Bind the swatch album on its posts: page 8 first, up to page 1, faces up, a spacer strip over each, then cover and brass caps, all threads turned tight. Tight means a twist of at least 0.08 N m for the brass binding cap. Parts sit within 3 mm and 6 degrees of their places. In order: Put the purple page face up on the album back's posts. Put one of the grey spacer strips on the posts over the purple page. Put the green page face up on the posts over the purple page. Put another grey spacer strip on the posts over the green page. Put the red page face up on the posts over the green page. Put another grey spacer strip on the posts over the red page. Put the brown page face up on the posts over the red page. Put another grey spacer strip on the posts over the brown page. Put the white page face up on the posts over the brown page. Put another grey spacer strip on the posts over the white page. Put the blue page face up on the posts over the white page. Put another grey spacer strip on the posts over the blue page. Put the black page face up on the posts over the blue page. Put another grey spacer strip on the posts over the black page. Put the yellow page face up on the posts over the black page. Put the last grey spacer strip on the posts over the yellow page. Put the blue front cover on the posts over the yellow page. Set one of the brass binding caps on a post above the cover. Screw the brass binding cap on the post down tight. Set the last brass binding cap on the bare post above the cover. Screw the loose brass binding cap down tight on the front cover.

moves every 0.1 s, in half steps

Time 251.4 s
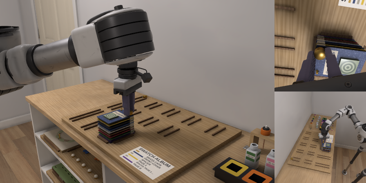C518 R491587453500600500443500418021e495512363

R500500500500586500500
R500500500500552500500
R500500500500522500500
hold
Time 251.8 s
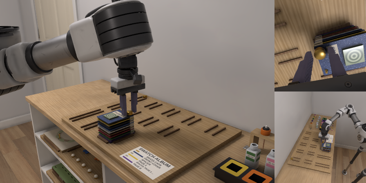C518 R491587453500600500419500441031e494509363

hold
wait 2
R500500500500450500500
R500500500500402500500e506526494
R502500500500374500500
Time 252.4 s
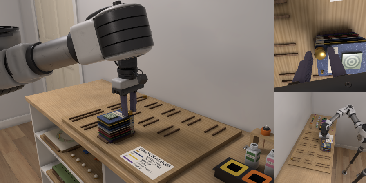C518 R491587453500600500442500419031e495511363

R502500500500372500500
R500500500500372500500
R500500500500372500500
R500500500500372500500
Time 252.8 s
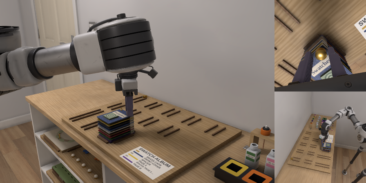C518 R491587453500600500526500404031e496516362

R500500500500372500500e504526494
R500500500500372500500
R500500500500372500500
R500500500500372500500
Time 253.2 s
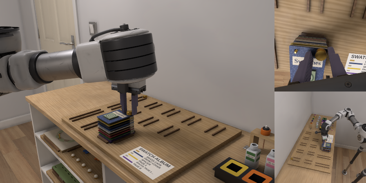C518 R491587453500600500591500459031e497520362

R500500500500372500500
R500500500500370500500
R500500500500370500500
R500500500500372500500
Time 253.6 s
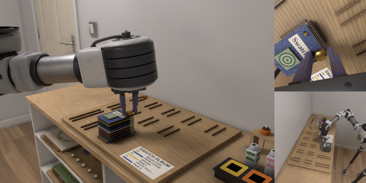C518 R491587453500600500589500546031e497524362

R500500500500372500500
R500500500500372502500e502520500
R500500500500372500500
R500500500500372500500
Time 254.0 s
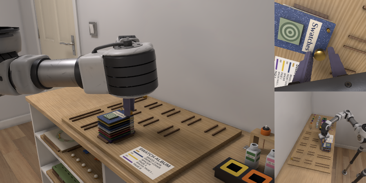C518 R491587452500600500521500598031e497527361

R500500500500372500500
R500500502500372500500
R500500500500372500500
R500500500500372500500
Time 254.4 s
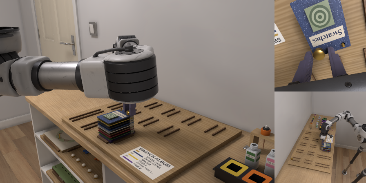C518 R491587453500600500437500578031e497529361

R500500500498378500469
R500500500500412500500
R500500500500452500500
hold
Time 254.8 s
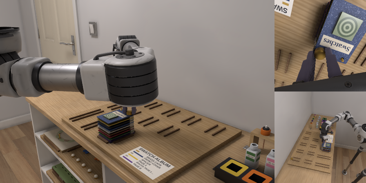C518 R491587453500600500403500526021e498531361

hold
R500500500500500500500
hold
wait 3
R500500500500550498500e500500502
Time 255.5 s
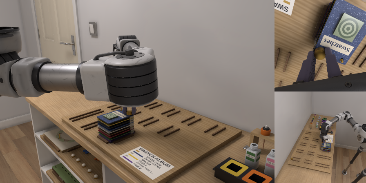C518 R491587452500600500403500526021e498531361

R500500500500600498500
R500500500500626500500
R500500500500628500500
R500500500500630500500e500490498
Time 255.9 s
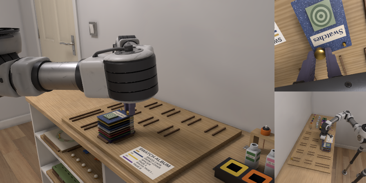C518 R491587452501600500457500590021e497529361

R500500500500630500500
R498502500500630502500
R498502500500630500500
R498502500500630500500
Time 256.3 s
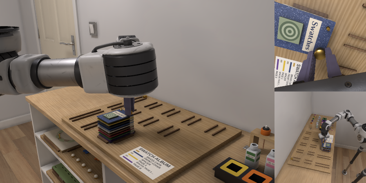C518 R491587452500600500544500590021e497526361

R498502500500628500500e500494500
R498502500500628500500
R498502502500630500500
R498502502500630500500
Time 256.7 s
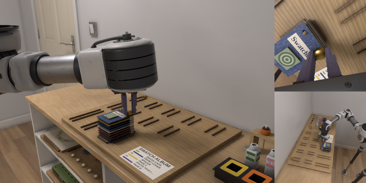C518 R491587452501600499597500522021e497524361

R498502502502630500500
R498502502502630500500
R498502502502630500500
R500500504500628502500
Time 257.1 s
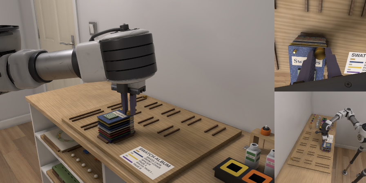C518 R491587452500600500578500438021e496520361

R500500504500628500500
R500500502500630500500
R500500502502630498500
R500500502502624500500e496486502
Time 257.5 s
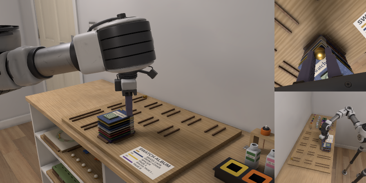C518 R491587452500600500501500400021e496515362

R500500502500616500500
R500500502500592500500
R500500502500564500500
R500500502500532500500
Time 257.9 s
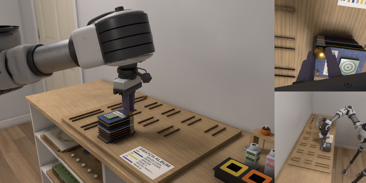C518 R491587452500600500447500415021e495512363

hold
hold
R502500500500502500510
R502500500500502500509
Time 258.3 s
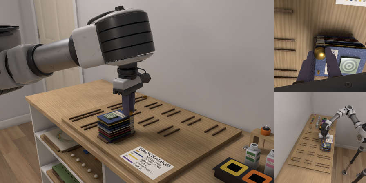C518 R491587453500600500446500416021e495512363

hold
R500500500
R498498500
R498488500
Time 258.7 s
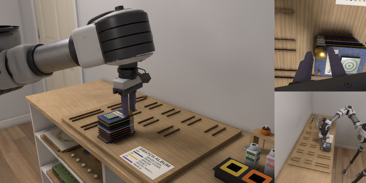C518 R491587453500600500445500416030e495512363

R500474500500498500500
R502466504500490500500
R504468514500480500503
R505480536500452502500
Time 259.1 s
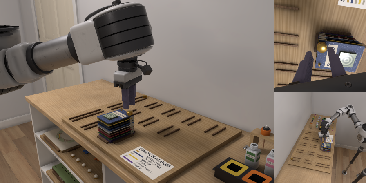C518 R491581454500600500454500411030e495510363

R509492556500424502500
R513500574502400502500
R514504580502390502500
R514508582500386502500e526538585
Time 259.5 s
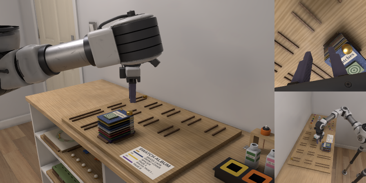C518 R494581469498600500521500402033e500515376

R512510582498384502500e522538588
R512514582498384502500
R514518582500384502500
R516520582500386502500
